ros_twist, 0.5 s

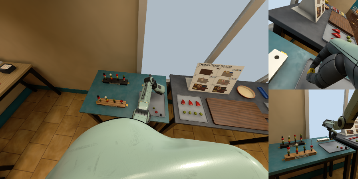R 532 -453 63, 13 -6 -99, -47 -88 0, 1, tips 19 42 148, 22 71 150, 8 52 82, -14 49 73. Base. Camera 97 -25 927, 53 -19 -83, -34 -94 0

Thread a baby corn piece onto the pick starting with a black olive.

twist: {linear: {x: 0.017, y: 0.192, z: 0.100}, angular: {x: -0.01, y: -0.01, z: 0.50}}
gripper: {position: 0.000}
thumb: {thumb_x: 0.000, thumb_y: 0.000, thumb_z: 0.000}
index: {index_x: 0.000, index_y: 0.000, index_z: 0.000}
middle: {middle_x: 0.000, middle_y: 0.002, middle_z: -0.009}
ring: {ring_x: 0.000, ring_y: 0.002, ring_z: -0.006}
cmd_vel: {linear: {x: 0.000, y: 0.000}, angular: {z: 0.000}}
